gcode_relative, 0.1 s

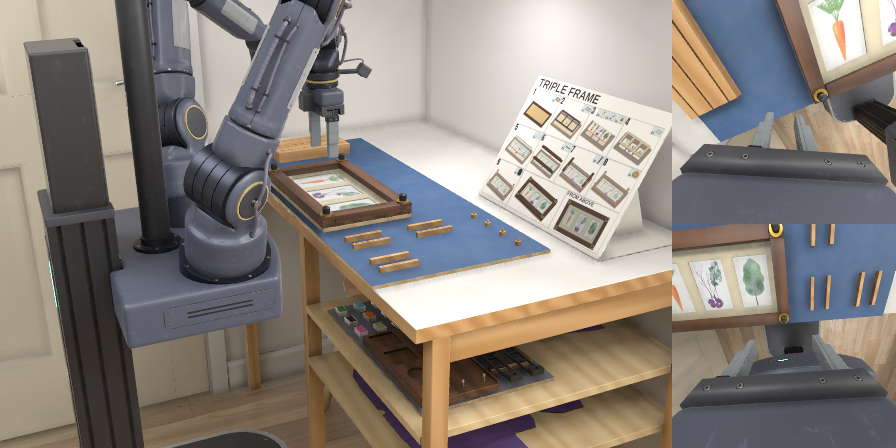R 326 44 190, 0 0 -100, 0 -100 0, 80. L 341 451 121, 0 0 -100, -50 -87 0, 29. Camera -257 -1450 653, 35 86 -37, 92 -38 -3

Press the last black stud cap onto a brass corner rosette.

M2
